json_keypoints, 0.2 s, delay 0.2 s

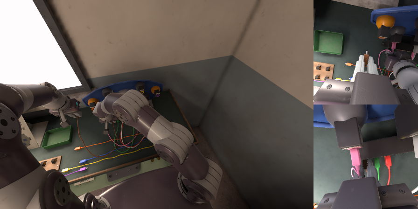R 521 120 40, 37 0 -93, 0 -100 0, 12. L 485 252 207, 35 0 -94, 0 -100 -1, 12. Base. Camera 17 -21 695, 64 -19 -75, -29 -96 0
{"right": {"points": [476.7, 120.3, 151.5, 520.5, 135.8, 39.8, 520.6, 104.2, 39.9]}, "left": {"points": [443.7, 251.7, 319.5, 485.4, 236.4, 206.9, 485.5, 268.1, 207.1]}, "base": [0.0, 0.0, 0.000]}

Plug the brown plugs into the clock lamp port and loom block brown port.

{"right": {"points": [476.3, 120.7, 151.6, 520.0, 143.6, 39.8, 520.2, 97.0, 40.0]}, "left": {"points": [444.0, 251.7, 319.5, 485.6, 242.2, 206.9, 485.7, 262.2, 207.0]}, "base": [0.2, 0.0, 0.000]}
